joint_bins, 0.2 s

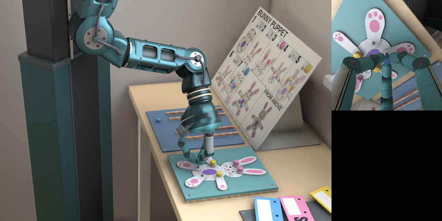R joints -48 -22 96 -42 -73 -85, 234 67 48, 0 0 -100, -83 56 0, 9, tips 0 -13 152, 12 7 152, -11 7 152. Torso joints 835. Base. Camera 722 -1007 831, -42 77 -48, 87 49 3

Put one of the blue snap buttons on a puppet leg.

127 130 120 127 131 132 0 128 128 128 128 128 128 128 128 128 128 128 128 128
